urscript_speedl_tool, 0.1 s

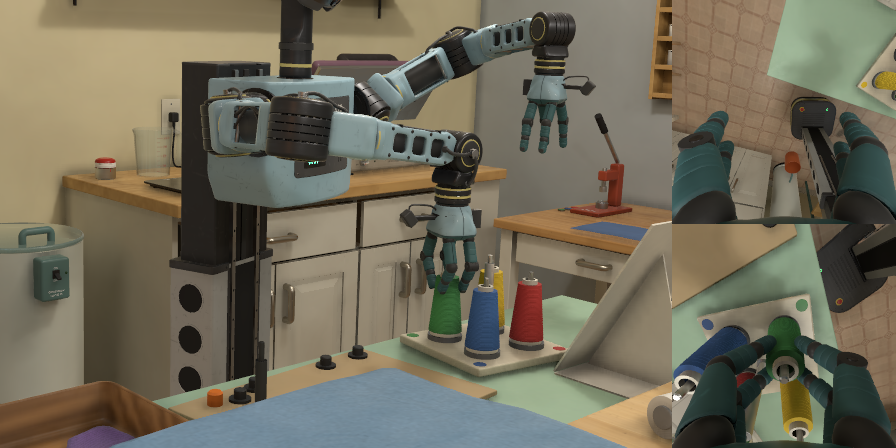R 200 410 1655, 0 100 0, -38 0 92, 18, tips 19 -15 130, 19 19 130, -19 18 131, -19 -16 131. L 417 209 2010, 0 100 0, -49 0 -87, 112, tips 19 66 131, 19 -66 131, -19 -66 131, -19 66 131. Base. Camera 524, 1 19 98, 100 -3 0

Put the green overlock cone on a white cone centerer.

speedl(in_tool([0.000, 0.000, 0.000, 0.00, 0.00, 0.00]), a=5) # right
rq_move(245) # right
set_thumb([0.000, -0.040, 0.020]) # right
set_index([0.000, 0.110, 0.030]) # right
set_middle([0.000, 0.120, 0.040]) # right
set_ring([0.000, -0.080, 0.030]) # right
speedl(in_tool([0.000, 0.000, 0.000, 0.00, 0.00, 0.00]), a=5) # left
rq_move(0) # left
set_thumb([0.000, 0.000, 0.000]) # left
set_index([0.000, 0.000, 0.000]) # left
set_middle([0.000, 0.000, 0.000]) # left
set_ring([0.000, 0.000, 0.000]) # left
set_base([0.000, 0.000, 0.00])
